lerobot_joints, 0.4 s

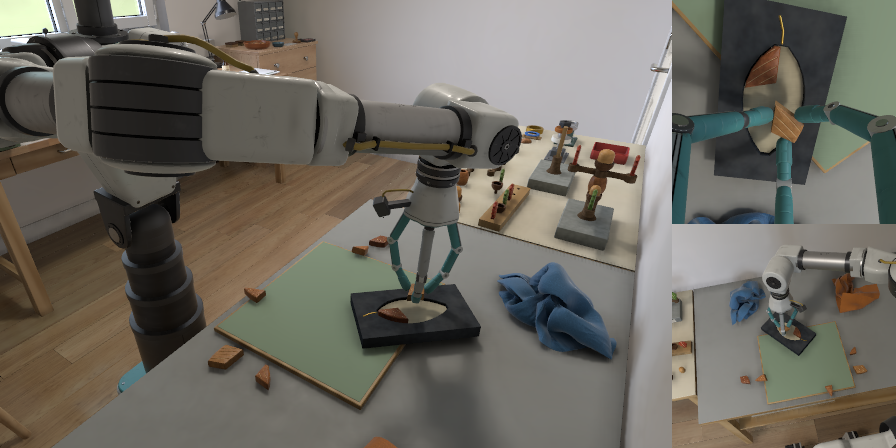R joints 104 8 -107 71 -74 79 130, 563 100 62, -5 2 -100, -34 94 3, 24, tips 0 -18 199, 16 9 200, -17 10 199. Torso joints 283. Camera 754 -455 515, -46 73 -50, 85 53 0
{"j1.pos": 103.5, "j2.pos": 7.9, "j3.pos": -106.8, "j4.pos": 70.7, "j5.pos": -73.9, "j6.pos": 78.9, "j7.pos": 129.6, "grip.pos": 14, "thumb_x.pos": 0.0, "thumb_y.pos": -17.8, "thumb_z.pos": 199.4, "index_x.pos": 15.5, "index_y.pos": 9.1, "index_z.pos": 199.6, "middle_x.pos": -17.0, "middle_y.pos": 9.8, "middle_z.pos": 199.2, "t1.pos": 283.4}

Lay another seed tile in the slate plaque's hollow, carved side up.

{"j1.pos": 103.5, "j2.pos": 7.6, "j3.pos": -107.1, "j4.pos": 70.3, "j5.pos": -74.2, "j6.pos": 78.8, "j7.pos": 129.9, "grip.pos": 5, "thumb_x.pos": 0.0, "thumb_y.pos": -15.9, "thumb_z.pos": 198.5, "index_x.pos": 12.9, "index_y.pos": 7.2, "index_z.pos": 198.8, "middle_x.pos": -15.0, "middle_y.pos": 9.0, "middle_z.pos": 198.6, "t1.pos": 283.5}
